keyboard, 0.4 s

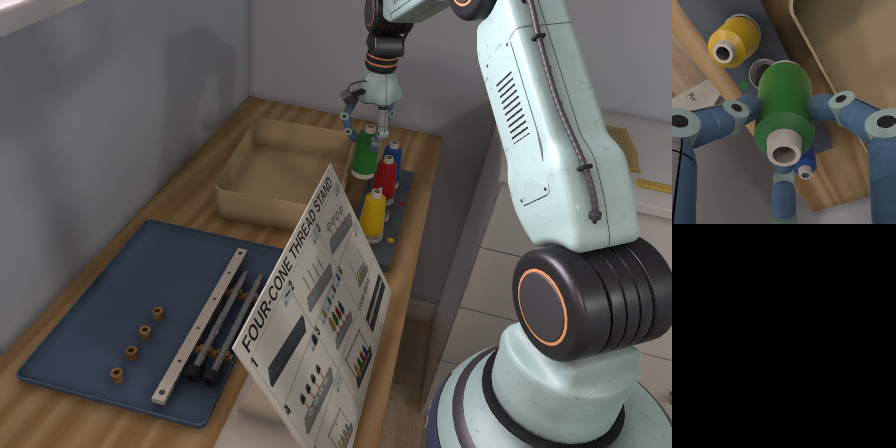R 122 528 971, 0 100 1, -32 -1 95, 38, tips 0 -27 147, 24 14 146, -23 14 146. Base. Camera 751, 6 61 79, 99 -10 0

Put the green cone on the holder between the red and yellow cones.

> d38 f8 w3 e3 x15
